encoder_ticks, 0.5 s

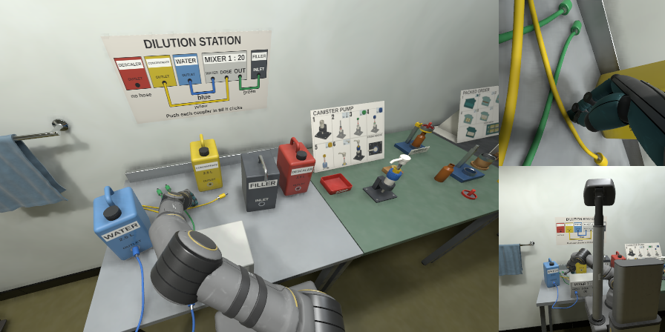R joints -65 54 -43 87 -17 24 46, 568 215 15, 12 -36 -92, 99 9 9, 0, tips 13 40 103, 21 37 104, 5 42 104. Torso joints 497. Base. Camera 21 137 658, 73 -21 -65, -27 -96 0
1310,2658,1554,3037,1858,2321,2566,0,13,40,103,21,37,104,5,42,104,497,0,0,2048

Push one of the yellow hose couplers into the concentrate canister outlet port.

1285,2525,1495,3163,1824,2314,2528,0,15,56,95,17,31,101,4,34,100,497,0,0,2048
